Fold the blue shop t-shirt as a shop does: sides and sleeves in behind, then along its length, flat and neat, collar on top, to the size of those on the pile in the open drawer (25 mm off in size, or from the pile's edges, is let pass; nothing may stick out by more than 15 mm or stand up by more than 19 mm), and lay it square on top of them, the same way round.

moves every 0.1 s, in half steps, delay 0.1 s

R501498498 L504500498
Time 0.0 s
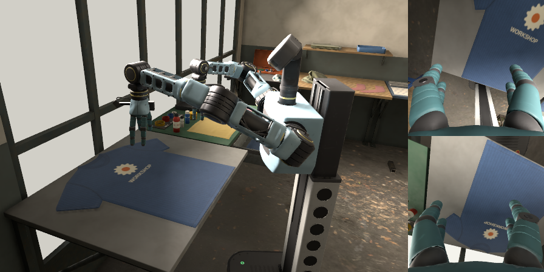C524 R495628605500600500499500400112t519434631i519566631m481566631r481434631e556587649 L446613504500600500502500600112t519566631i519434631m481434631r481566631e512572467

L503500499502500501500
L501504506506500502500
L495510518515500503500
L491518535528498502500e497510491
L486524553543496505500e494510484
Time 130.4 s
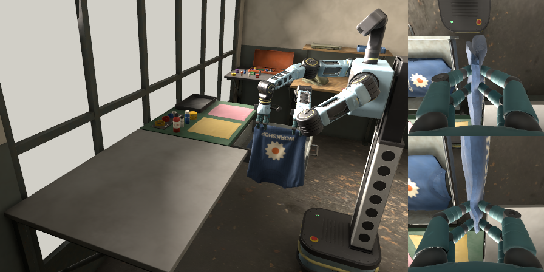C524 R582662646500600500462500408003t519491628i519510629m481510628r481491628e647589683 L626663629500600500462500408003t518511628i519492628m481492629r481510629e613620555

R503554502e499558497 L502554501e499556502
R503556502e499560497 L502558501e500558500
R503556502e499560497 L502556501e500558500
R503554502e499560497 L502554501e500556500
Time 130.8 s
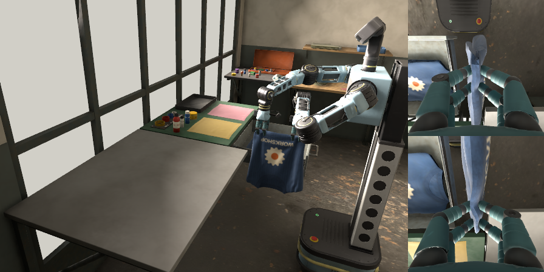C524 R582671647500600500462500408003t519491628i519510629m481510628r481491628e647598683 L626671629500600500462500408003t518511628i519492628m481492629r481510629e613629555

R503552502e499558497 L503552499e499554502
R503554499e499558497 L504554501e499556502
R503556499e499560497 L504556501e500558500
R503554499e499560497 L502556501e500558500
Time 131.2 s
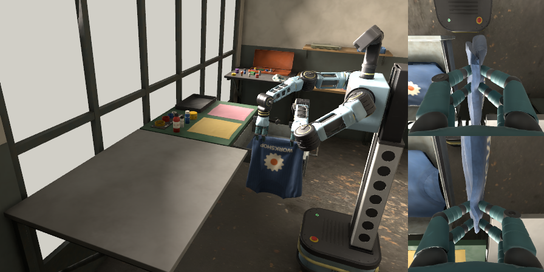C524 R582680647500600500462500408003t519491628i519510629m481510628r481491628e647607683 L626680629500600500462500408003t518511628i519492628m481492629r481510629e613638555

R503548502e500556500 L502550501e499556502
R503540502e500550500 L502542501e498552503
R503532502e500540500 L502532501e498542503
R504522501e501530498 L502522501e499528502
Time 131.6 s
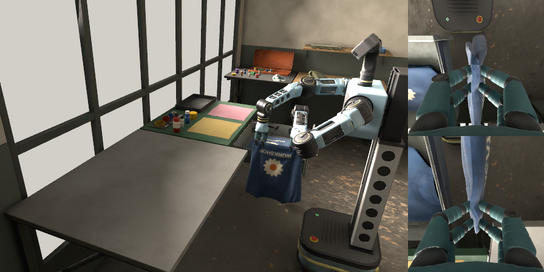C524 R582688647500600500462500408003t519491628i519510629m481510628r481491628e647615683 L626688629500600500462500408003t518511628i519492628m481492629r481510629e613646555

hold
L504506501
hold
hold
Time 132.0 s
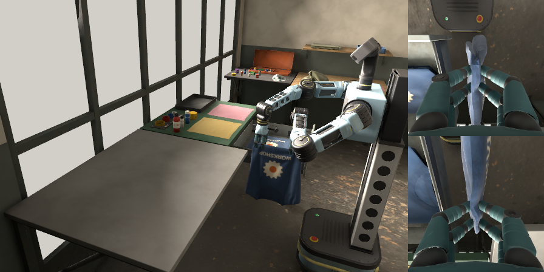C524 R582690647500600500462500408003t519491628i519510629m481510628r481491628e647617683 L626690629500600500462500408003t518511628i519492628m481492629r481510629e613648555

R502500501
hold
hold
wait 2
B503498500
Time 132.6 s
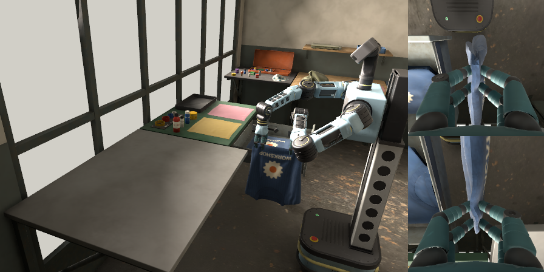C524 R582690646500600500462500408003t519491628i519510629m481510628r481491628e647617683 L626690629500600500462500408003t518511628i519492628m481492629r481510629e613648555

B512493500
B525485501
B537479501
B543475501
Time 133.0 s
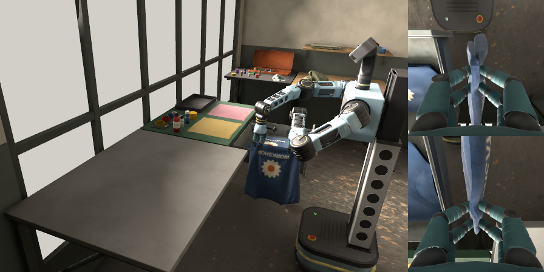C524 R578690652500600500462500408003t519491628i519510629m481510628r481491628e641617692 L621690635499600500462500408003t518511628i519492628m481492629r481510629e606648564

B541476501
B533481501
B520488500
B507493500
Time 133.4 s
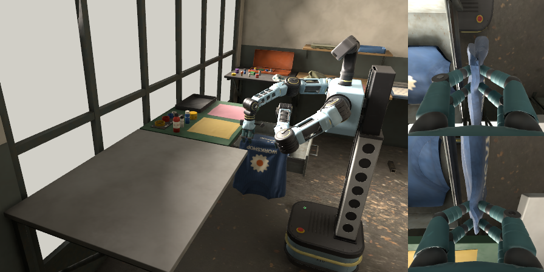C524 R565690668500600500462500408003t519491628i519510629m481510628r481491628e630616705 L609690650500600499462499408003t518511628i519492628m481492629r481510629e596648577

B499487500
B498473500
B500458499
B501449499
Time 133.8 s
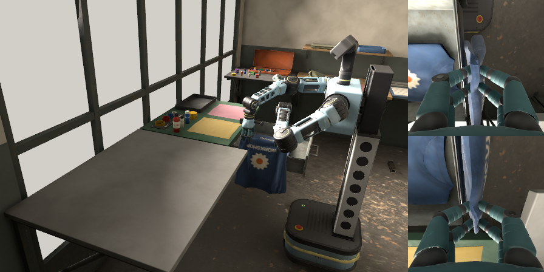C524 R569690674500600501462501407003t519491628i519510629m481510628r481491628e635617715 L612690656500600501462500408003t518511628i519492628m481492629r481510629e600648587

B500448499
B500454500
B500467500
B500483500
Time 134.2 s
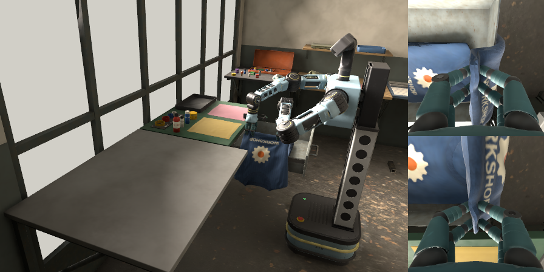C524 R577690695500600500462500408003t519491628i519510629m481510628r481491628e642617733 L620690678500600499462499408003t518511628i519492628m481492629r481510629e607648605

hold
hold
hold
hold
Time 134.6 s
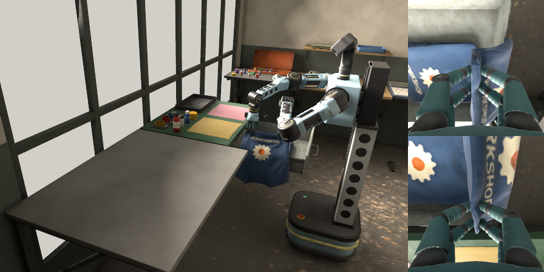C524 R577690696500600500462500408003t519491628i519510629m481510628r481491628e642617733 L621690679500600500462500408003t518511628i519492628m481492629r481510629e608648605

hold
hold
hold
hold
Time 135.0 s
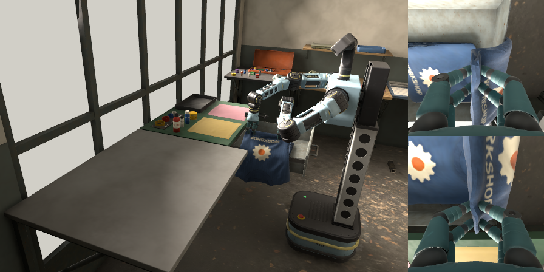C524 R577690697500600500462500408003t519491628i519510629m481510628r481491628e642617733 L621690679500600500462500408003t518511628i519492628m481492629r481510629e608648606

hold
hold
hold
hold
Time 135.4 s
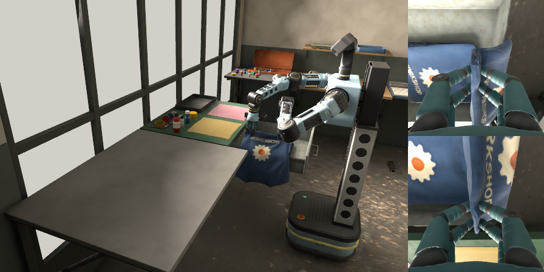C524 R577690697500600500462500408003t519491628i519510629m481510628r481491628e642617733 L621690679500600500462500408003t518511628i519492628m481492629r481510629e608648606

hold
hold
hold
hold
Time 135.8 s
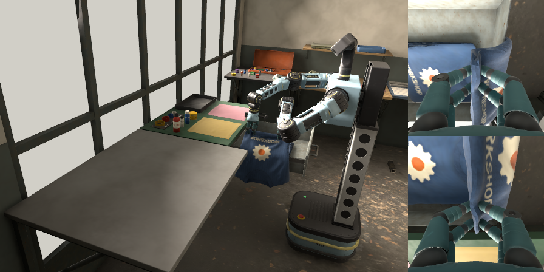C524 R577690697500600500462500408003t519491628i519510629m481510628r481491628e642617734 L621690679500600500462500408003t518511628i519492628m481492629r481510629e608648606

hold
hold
hold
hold
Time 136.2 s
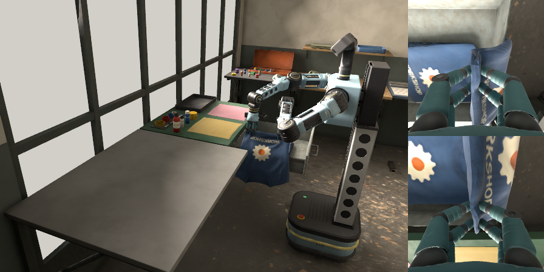C524 R577690697500600500462500408003t519491628i519510629m481510628r481491628e642617734 L621690679500600500462500408003t518511628i519492628m481492629r481510629e608648606

hold
hold
hold
B500495500
B500482500
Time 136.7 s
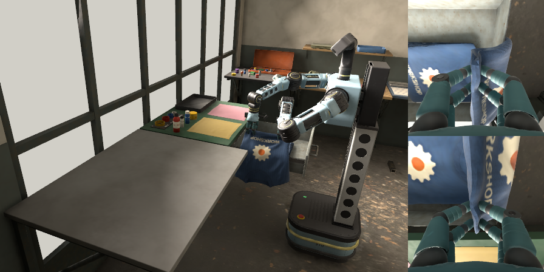C524 R577690697500600500462500408003t519491628i519510629m481510628r481491628e643617734 L621690679500600500462500408003t518511628i519492628m481492629r481510629e608648606

B500466500
B500453500
B501446500
B501446500
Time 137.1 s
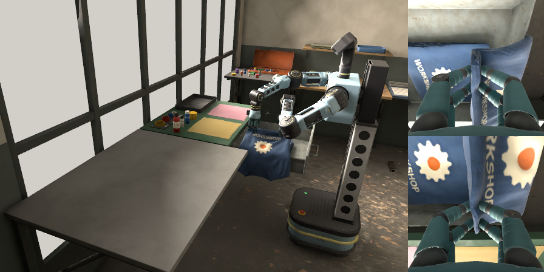C524 R584690715500600500462500408003t519491628i519510629m481510628r481491628e649617752 L628690697500600500462499408003t518511628i519492628m481492629r481510629e615648624

B500452500
B500464500
B500479500
hold
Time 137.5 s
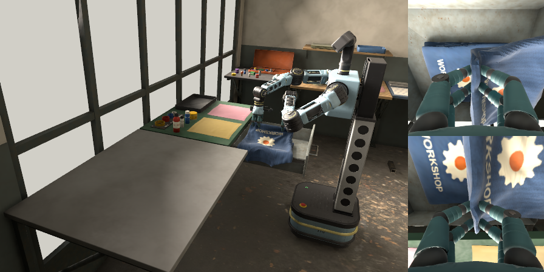C524 R591690730500600499462499408003t519491628i519510629m481510628r481491628e655617766 L634690712500600499462499408003t518511628i519492628m481492629r481510629e621648638

hold
hold
hold
hold
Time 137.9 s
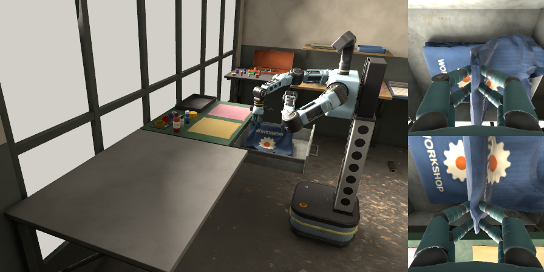C524 R590690729500600500462500408003t519491628i519510629m481510628r481491628e655617766 L634690711500600500462500408003t518511628i519492628m481492629r481510629e621648638

hold
hold
hold
hold
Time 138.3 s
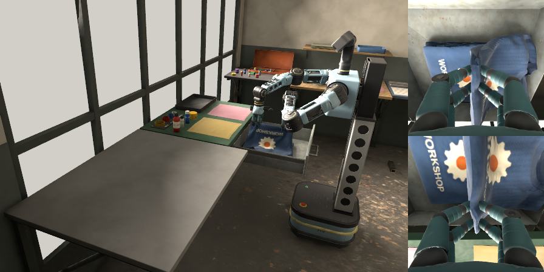C524 R590690729500600500462500408003t519491628i519510629m481510628r481491628e655617766 L634690711500600500462500408003t518511628i519492628m481492629r481510629e621648638

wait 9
R503498502
R506502506499498502500 L504502505
R508504510 L508504510497498501500
R510506514496498502500 L509506516
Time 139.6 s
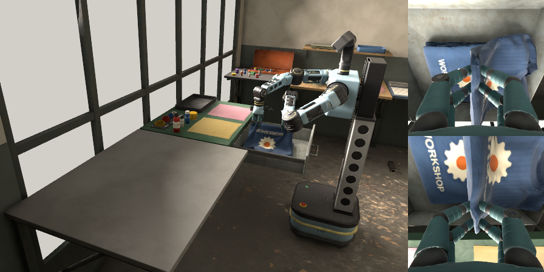C524 R591690730500600500462500407003t519491628i519510629m481510628r481491628e655617767 L634691712500600500462499408003t518511628i519492628m481492629r481510629e621649638

R509508518494498501500 L509508518496498502500e491496528
R510508521494500501500 L509508518495498504500e488490528
R512510522493500503500 L510510521495500504500e488488533
R512510522493500503500 L512510522493500503500e488488535
